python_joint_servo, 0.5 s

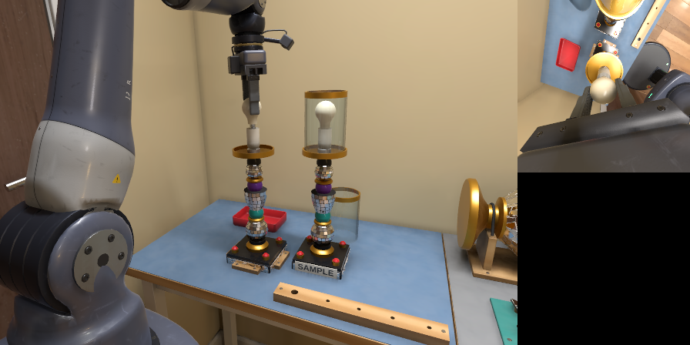R joints -2 25 61 0 93 -131, 530 15 384, 1 0 -100, -73 -68 -1, 43. Torso joints 461. Base. Camera -122 -348 458, 84 45 -29, 46 -89 -4
arm.servo_j([-0.032, 0.444, 1.069, -0.004, 1.618, -2.292])
arm.gripper.move(0.043)
torso.move(0.461)
base.move(0.000, 0.000, 0.000)

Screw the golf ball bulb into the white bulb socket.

arm.servo_j([-0.032, 0.446, 1.079, -0.006, 1.608, -2.026])
arm.gripper.move(0.038)
